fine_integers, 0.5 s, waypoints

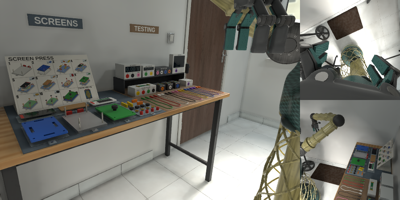R 467 -274 337, 0 0 -100, -80 -61 0, 112. Base. Camera 898 -196 349, -77 -56 -29, -60 80 3
46659,-27355,33675,-28139,13949,57,11191,0,0,0

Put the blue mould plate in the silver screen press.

46309,-27510,33816,-28115,13938,1,11200,2563,-49,-528
